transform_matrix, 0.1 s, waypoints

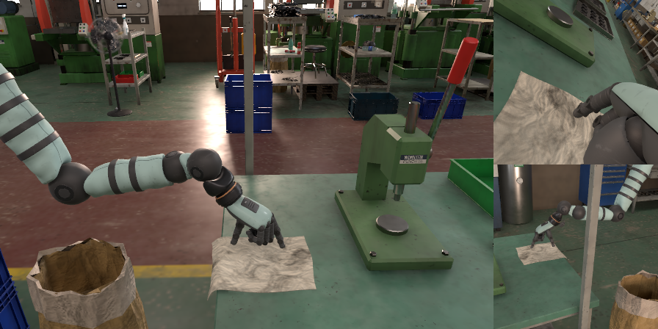R 599 -35 869, 2 0 -100, 97 -25 1, 71, tips 15 -12 123, 26 105 125, 5 44 75, -11 40 66, -27 37 60. Base. Camera 569 -749 1409, 1 91 -42, 100 -1 -1
matrix: 0.251 0.968 0.015 0.599 0.968 -0.251 0.000 -0.035 0.003 0.015 -1.000 0.869; gripper: 0.071; thumb: 0.015 -0.012 0.123; index: 0.026 0.105 0.125; middle: 0.005 0.044 0.075; ring: -0.011 0.040 0.066; little: -0.027 0.037 0.060
base: 0.000 0.000 0.000

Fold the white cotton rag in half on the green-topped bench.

matrix: 0.249 0.969 0.007 0.599 0.969 -0.249 0.001 -0.035 0.003 0.006 -1.000 0.846; index: 0.026 0.104 0.125; middle: 0.005 0.043 0.075; little: -0.027 0.038 0.059
